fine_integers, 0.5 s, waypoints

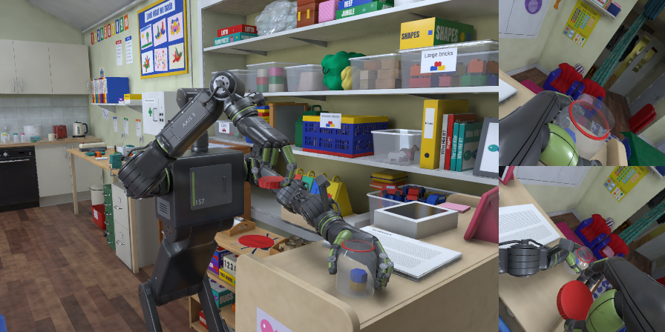R 588 -136 197, 0 0 -100, 94 33 0, 52, tips 16 14 124, 24 83 126, 6 81 125, -10 43 56, -22 42 51. L 793 -98 49, 54 -76 -36, -82 -58 0, 69, tips 16 -4 125, 21 -90 126, 4 -86 125, -12 -86 121, -27 -84 109. Camera 1229 -659 367, -80 58 -17, 59 81 -1
58813,-13555,19707,18199,25595,34,5249,1559,1413,12437,2425,8263,12550,611,8062,12547,-1039,4256,5582,-2190,4181,5082,79346,-9793,4942,19815,-10237,13609,6870,1555,-417,12462,2089,-9010,12578,420,-8564,12525,-1236,-8556,12149,-2746,-8365,10915

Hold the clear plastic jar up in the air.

57972,-13811,22011,16953,26445,31,3754,1825,4760,11589,2256,6575,12340,585,6362,12127,-1016,4249,5579,-2150,4178,5076,79350,-9780,4939,19825,-10226,13600,6328,1527,-254,12465,2086,-8526,12577,424,-7618,12530,-1234,-8314,12155,-2735,-8646,10940
